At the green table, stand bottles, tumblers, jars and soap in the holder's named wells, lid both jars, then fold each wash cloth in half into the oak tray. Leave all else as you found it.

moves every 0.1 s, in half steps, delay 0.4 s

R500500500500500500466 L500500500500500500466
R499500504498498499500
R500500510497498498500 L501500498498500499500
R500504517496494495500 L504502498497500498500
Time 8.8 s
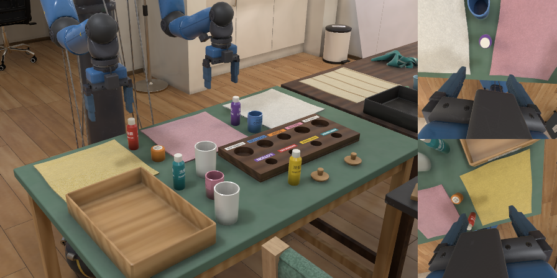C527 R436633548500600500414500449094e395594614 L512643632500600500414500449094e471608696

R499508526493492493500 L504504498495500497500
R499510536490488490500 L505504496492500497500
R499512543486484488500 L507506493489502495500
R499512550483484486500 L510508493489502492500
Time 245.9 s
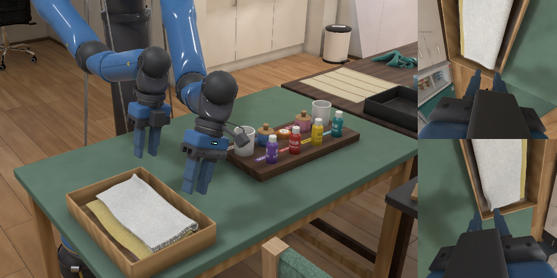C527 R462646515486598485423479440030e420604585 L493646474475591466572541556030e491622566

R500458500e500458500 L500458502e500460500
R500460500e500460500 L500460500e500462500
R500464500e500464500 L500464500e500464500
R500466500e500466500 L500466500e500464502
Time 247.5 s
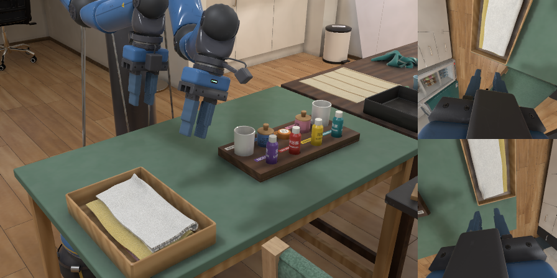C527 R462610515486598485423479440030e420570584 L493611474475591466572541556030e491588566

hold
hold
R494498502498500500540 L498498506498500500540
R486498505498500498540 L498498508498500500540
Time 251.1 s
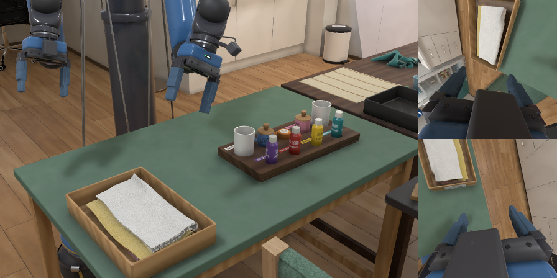C527 R399610530498586449422467448094e379611618 L489609506474583451571551548094e487608596

done
